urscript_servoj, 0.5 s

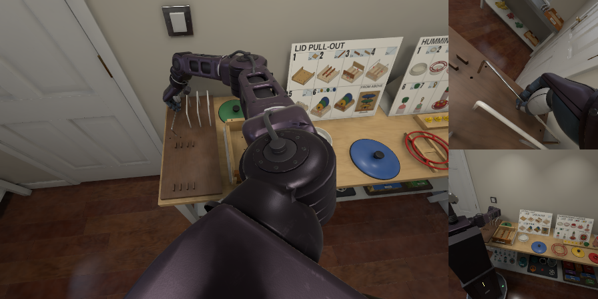R joints 62 55 -75 55 102 -56 -50, 541 -386 70, -15 -12 -98, 76 62 -19, 0, tips 12 36 104, 17 44 105, 3 42 105, -10 39 103, -23 45 92. Torso joints 775. Base. Head -56 59. Camera 90 -60 620, 29 -42 -86, -83 -56 0
servoj([1.0835, 0.9612, -1.3080, 0.9548, 1.7857, -0.9700, -0.8657])
rq_move(255)
set_thumb([0.012, 0.036, 0.104])
set_index([0.017, 0.044, 0.105])
set_middle([0.003, 0.042, 0.105])
set_ring([-0.010, 0.039, 0.103])
set_little([-0.023, 0.045, 0.092])
set_torso([0.775])
set_base([0.000, 0.000, 0.0000])
set_head([-0.9765, 1.0308])

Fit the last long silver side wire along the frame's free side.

servoj([1.2415, 1.2387, -1.3441, 1.4119, 1.7350, -1.0915, -0.6102])
rq_move(254)
set_thumb([0.014, 0.042, 0.102])
set_index([0.017, 0.041, 0.104])
set_ring([-0.010, 0.038, 0.102])
set_little([-0.023, 0.044, 0.091])
set_base([0.000, 0.000, 0.0002])
